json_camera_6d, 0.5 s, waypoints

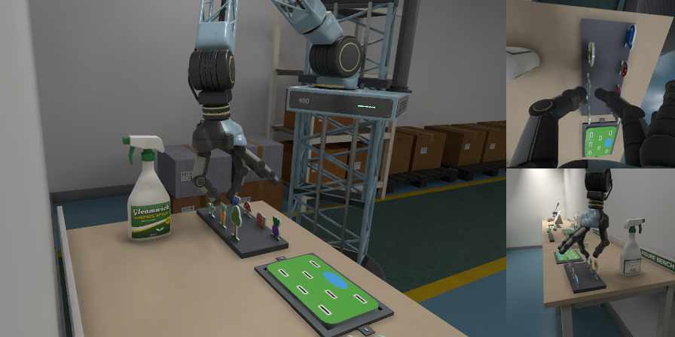R -71 57 871, 5 95 32, 88 -20 44, 13, tips 0 -19 176, 30 124 157, 0 17 178, -30 124 157. Camera 396, 5 -96 -27
{"arm": {"position": [-0.071, 0.057, 0.871], "rotation": [-0.481, -0.262, 0.837, 0.876, -0.196, 0.442], "gripper": 0.013, "thumb": [0.000, -0.019, 0.176], "index": [0.030, 0.124, 0.157], "middle": [0.000, 0.017, 0.178], "ring": [-0.030, 0.124, 0.157]}}

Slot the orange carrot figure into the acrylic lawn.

{"arm": {"position": [-0.071, 0.079, 0.877], "rotation": [-0.480, -0.262, 0.837, 0.876, -0.194, 0.442], "gripper": 0.007, "thumb": [0.000, -0.015, 0.176], "index": [0.030, 0.124, 0.157], "middle": [0.000, 0.012, 0.178], "ring": [-0.030, 0.124, 0.157]}}
